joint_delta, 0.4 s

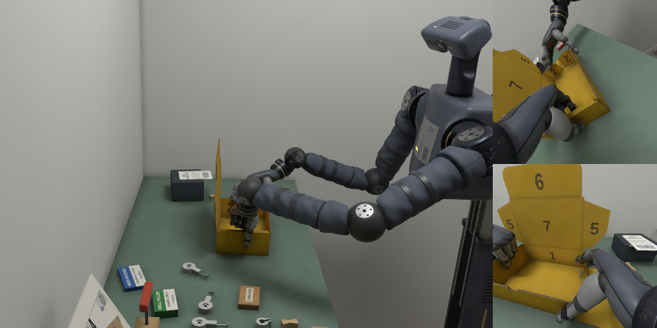R joints 12 18 -6 101 43 -54 22, 590 -157 913, 21 63 -75, 98 -10 19, 96, tips 15 -15 122, 21 105 124, 5 108 124, -14 111 120, -28 107 100. L joints 61 21 -61 63 88 -68 -61, 612 57 897, 6 -1 -100, -2 100 -1, 5, tips 15 -29 124, 18 -53 123, 7 -45 62, -10 -43 57, -22 -42 52. Torso joints 740. Base. Camera 678 1526 1678, -4 -94 -35, -100 2 4

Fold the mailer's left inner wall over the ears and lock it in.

R501499499496504499500500t500500500i500503499m489502499r512493501l500501500 L500500501498501499498495t501490498i498501500m500501509r500503506l501503505 B500500500
